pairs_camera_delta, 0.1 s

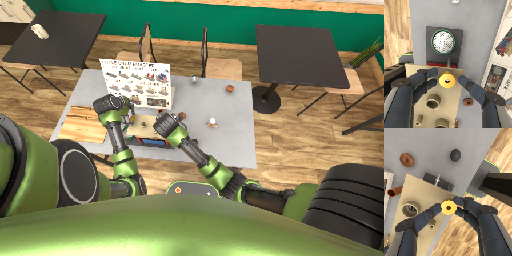R -118 23 815, 2 40 91, 41 83 -37, 20, tips 0 -19 145, 12 18 147, -12 18 146. L -327 -56 873, 2 44 90, 10 -90 43, 38, tips 0 28 145, 12 -27 147, -12 -27 147. Base. Camera 957, 0 -41 -91

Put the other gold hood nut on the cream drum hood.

R: position x=+1 y=+2 z=+5 rotation rx=+0.0 ry=+0.4 rz=-0.2 grip=-15 thumb thumb_x=+0 thumb_y=+14 thumb_z=-5 index index_x=+0 index_y=-13 index_z=-4 middle middle_x=+0 middle_y=-12 middle_z=-4 | L: position x=+0 y=+0 z=+0 grip=+1 thumb thumb_x=+0 thumb_y=+1 thumb_z=+0 index index_x=+0 index_y=-1 index_z=+0 middle middle_x=+0 middle_y=+0 middle_z=+0 | base forward=+0 left=+0 turn_left=+0.0
